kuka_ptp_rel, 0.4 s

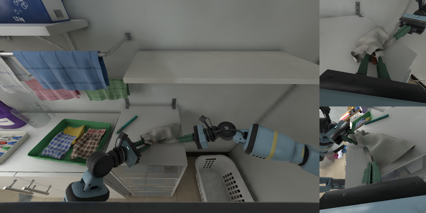R joints 72 55 -82 105 -54 34 -59, 435 -109 902, 7 88 -47, 95 -20 -22, 2. L joints 9 8 -14 129 37 -64 149, 410 68 904, 58 -67 -47, -76 -65 0, 22. Torso joints 472. Base. Head 0 43. Camera 152 0 1397, 73 0 -68, 0 -100 0

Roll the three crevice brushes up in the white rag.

R: GRIP(5.5)
L: PTP_REL {A1 -0.29, A2 1.87, A3 1.37, A4 0.43, A5 3.28, A6 -0.28, A7 -1.05}
L: GRIP(0.0)
